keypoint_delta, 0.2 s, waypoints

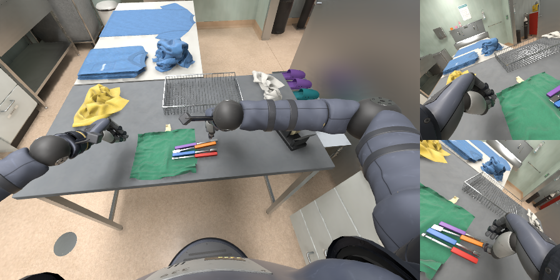R 0 499 393, -8 100 0, -12 -1 99, 15, tips 15 32 125, 21 61 125, 4 62 125, -13 62 121, -27 64 109. L -308 504 373, 33 91 24, 10 22 -97, 0, tips 14 -43 123, 22 -52 126, 4 -50 125, -13 -51 122, -27 -53 109. Base. Head -6 54. Camera 1438, 0 81 58, 100 0 0

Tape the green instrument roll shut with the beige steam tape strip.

R512501490501500503503500494t500500500i500500501m500500500r500501500l500500500 L489496496504500496505501496t500500500i500502499m500501500r500500500l500500500 B500500500 E499500
